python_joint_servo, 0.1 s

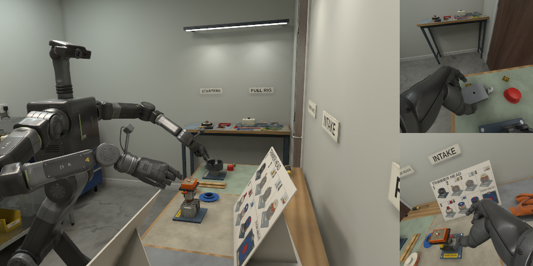R joints -8 74 5 124 54 -37 91, 461 -307 1100, 41 71 -58, 86 -50 -1, 40, tips 15 9 125, 15 84 126, 6 44 74, -10 40 66, -22 39 59. L joints 81 49 -108 83 36 -70 152, 597 406 938, 53 -6 -85, -10 -99 0, 43, tips 15 -7 124, 15 -86 125, 6 -43 75, -10 -40 66, -22 -39 60. Torso joints 384. Base. Camera 571 -1173 1420, -1 98 -20, 100 0 -3
right.servo_j([-0.136, 1.287, 0.089, 2.160, 0.943, -0.638, 1.584])
right.gripper.move(0.040)
right.move_thumb(0.015, 0.009, 0.125)
right.move_index(0.015, 0.084, 0.126)
right.move_middle(0.006, 0.044, 0.074)
right.move_ring(-0.010, 0.040, 0.066)
right.move_little(-0.022, 0.039, 0.059)
left.servo_j([1.422, 0.857, -1.884, 1.453, 0.626, -1.216, 2.650])
left.gripper.move(0.043)
left.move_thumb(0.015, -0.007, 0.124)
left.move_index(0.015, -0.086, 0.125)
left.move_middle(0.006, -0.043, 0.075)
left.move_ring(-0.010, -0.040, 0.066)
left.move_little(-0.022, -0.039, 0.060)
torso.move(0.384)
base.move(0.000, 0.000, 0.000)

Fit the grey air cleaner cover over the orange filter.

right.servo_j([-0.136, 1.287, 0.089, 2.160, 0.944, -0.638, 1.583])
right.gripper.move(0.041)
right.move_ring(-0.010, 0.041, 0.065)
left.servo_j([1.407, 0.835, -1.881, 1.413, 0.625, -1.204, 2.649])
left.move_thumb(0.015, -0.007, 0.125)
